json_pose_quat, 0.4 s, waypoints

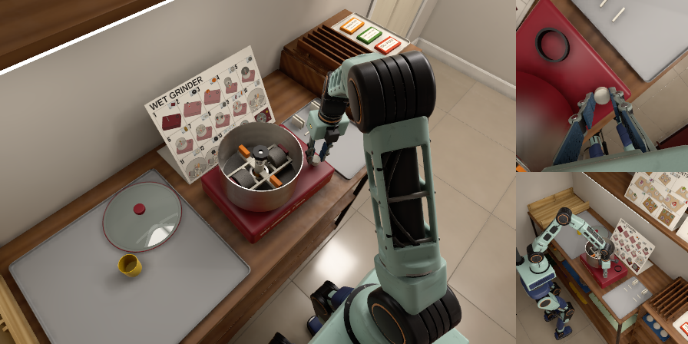R 425 -285 136, -1 0 -100, -49 -87 0, 31. Base. Camera 156 267 926, 37 -40 -84, -69 -72 4
{"arm": {"position": [0.425, -0.285, 0.136], "rotation": [0.001, 0.967, -0.256, -0.003], "gripper": 0.031}, "base": [0.000, 0.000, 0.000]}

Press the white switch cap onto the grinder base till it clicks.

{"arm": {"position": [0.421, -0.283, 0.125], "rotation": [0.000, 0.967, -0.256, -0.004], "gripper": 0.020}}
